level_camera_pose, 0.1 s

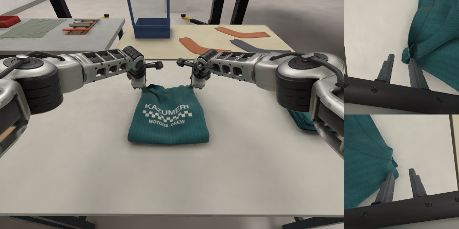R 92 429 592, -14 81 57, 10 -56 82, 30. L -131 431 579, 0 86 51, -1 51 -86, 30. Base. Head 0 48. Camera 1278, 0 74 67, 100 0 0
R523607398486581557510444582030 L467608395500586551499551414030 B500500500 E500500

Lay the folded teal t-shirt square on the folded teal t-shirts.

R526599397490581558507442581040 L465599394500584554499554416040 E500501
